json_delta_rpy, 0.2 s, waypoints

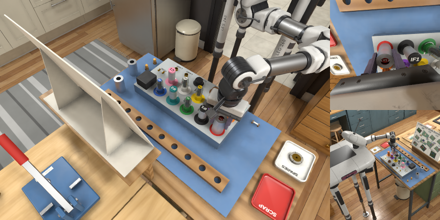R 706 175 969, 1 0 -100, 17 -99 0, 40. Base. Camera 1123 299 1572, -45 -39 -80, -66 75 0

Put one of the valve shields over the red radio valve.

{"arm": {"position": {"x": 0.1, "y": 0.0, "z": -15.9}, "rotation": {"roll": 0.1, "pitch": 0.5, "yaw": -0.1}, "grip": 0.27}, "base": {"forward": -0.1, "left": -0.2, "turn_left": 0.0}}
